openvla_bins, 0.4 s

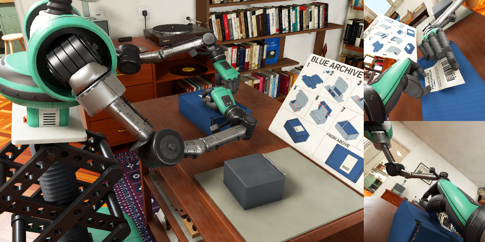R 85 -81 1163, -45 -2 89, -20 -97 -13, 0, tips 18 44 123, 16 56 124, 6 45 63, -10 43 56, -22 41 51. L 163 -90 1209, 2 89 46, -61 -35 71, 16, tips 15 -24 124, 16 -68 125, 6 -44 74, -10 -40 66, -21 -39 60. Base. Camera 1298, -2 -89 -46

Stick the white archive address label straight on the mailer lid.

128 128 128 128 128 128 0 127 129 128 128 128 129 128 128 128 128 128 128 128 128 128 128 132 130 128 128 128 45 128 128 128 128 128 128 128 128 128 128 128 128 128 128 128 128 128 128
